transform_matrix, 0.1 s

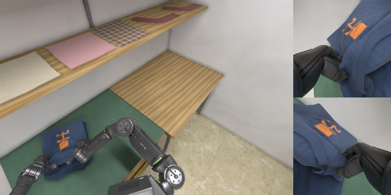R 582 56 840, 16 1 -99, 97 -20 16, 17, tips 13 25 104, 17 55 105, 3 55 105, -10 51 102, -23 52 92. L 624 251 842, 9 3 -100, -98 20 -8, 20, tips 13 -23 104, 18 -55 106, 3 -55 106, -11 -50 102, -24 -51 92. Base. Camera 45 -16 1766, 49 -44 -75, -65 -76 2
right matrix: 0.192 0.968 0.164 0.582 0.980 -0.197 0.010 0.056 0.042 0.159 -0.986 0.840; gripper: 0.017; thumb: 0.013 0.025 0.104; index: 0.017 0.055 0.105; middle: 0.003 0.055 0.105; ring: -0.010 0.051 0.102; little: -0.023 0.052 0.092
left matrix: -0.194 -0.977 0.090 0.624 -0.980 0.197 0.034 0.251 -0.051 -0.082 -0.995 0.842; gripper: 0.020; thumb: 0.013 -0.023 0.104; index: 0.018 -0.055 0.106; middle: 0.003 -0.055 0.106; ring: -0.011 -0.050 0.102; little: -0.024 -0.051 0.092
base: 0.000 0.000 0.000

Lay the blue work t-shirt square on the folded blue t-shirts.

right matrix: 0.191 0.963 0.189 0.580 0.980 -0.197 0.010 0.058 0.047 0.183 -0.982 0.838; gripper: 0.026; thumb: 0.012 0.020 0.105; index: 0.017 0.059 0.105; middle: 0.003 0.059 0.105; ring: -0.010 0.059 0.102; little: -0.023 0.060 0.092
left matrix: -0.192 -0.973 0.125 0.623 -0.981 0.196 0.017 0.251 -0.041 -0.119 -0.992 0.841; gripper: 0.022; thumb: 0.013 -0.022 0.105; index: 0.018 -0.057 0.106; middle: 0.003 -0.057 0.105; ring: -0.011 -0.058 0.102; little: -0.024 -0.057 0.092
